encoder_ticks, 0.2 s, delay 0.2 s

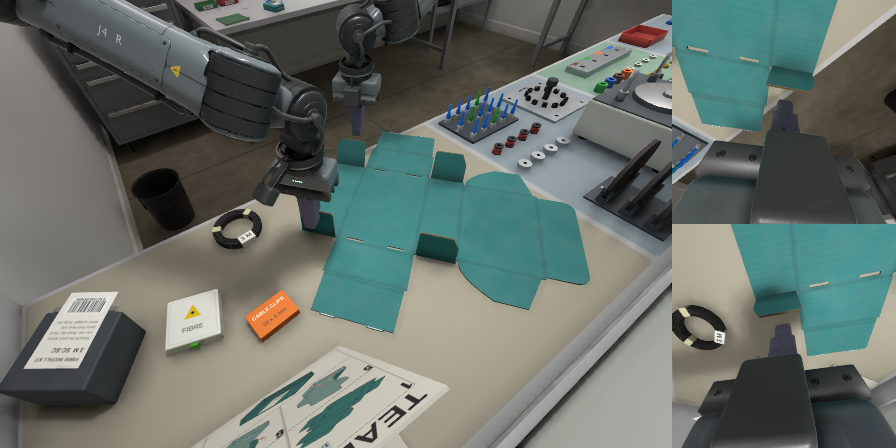R joints 3 36 -42 95 -59 -57 -26, 281 -210 85, 0 0 -100, 79 62 0, 0. L joints 6 24 -81 100 -38 -75 67, 96 26 85, 0 1 -100, -79 -62 0, 0. Torso joints 684. Camera 634 -366 496, -57 33 -75, 55 83 -5
2081,2455,1567,3134,1377,1397,1747,0,2115,2319,1127,3186,1616,1199,2805,0,684

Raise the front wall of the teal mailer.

2084,2440,1573,3143,1346,1378,1773,40,2117,2310,1108,3179,1631,1195,2808,1,684
